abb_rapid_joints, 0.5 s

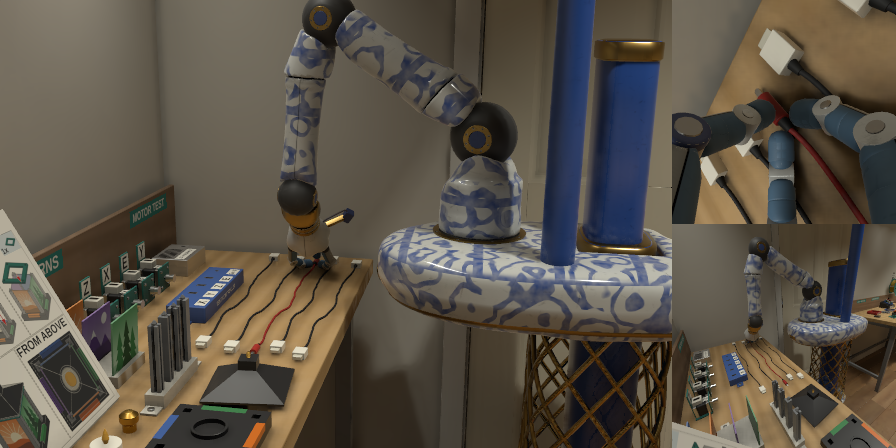R joints 11 50 2 126 -96 46 -7, 398 -228 16, 1 -71 -71, -2 71 -71, 13, tips 0 -15 147, 13 6 145, -13 5 145. Torso joints 583. Base. Camera 66 1374 510, 17 -95 -25, -98 -18 0
MoveAbsJ [11.0,49.6,2.4,126.4,-96.2,46.1,-6.7], vmax, fine, tool0;
g_MoveTo 13.0;
Set_thumb [0.0,-15.4,146.7];
Set_index [12.9,5.6,145.4];
Set_middle [-13.0,5.2,145.5];
Set_torso [582.8];
Set_base [0.0,0.0,0.0];

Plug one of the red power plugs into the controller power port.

MoveAbsJ [11.0,50.4,2.2,126.1,-97.0,45.9,-6.0], vmax, fine, tool0;
g_MoveTo 19.3;
Set_thumb [0.0,-15.0,146.6];
Set_index [14.3,11.8,148.2];
Set_middle [-14.6,12.3,147.7];
Set_base [0.2,-0.2,0.0];
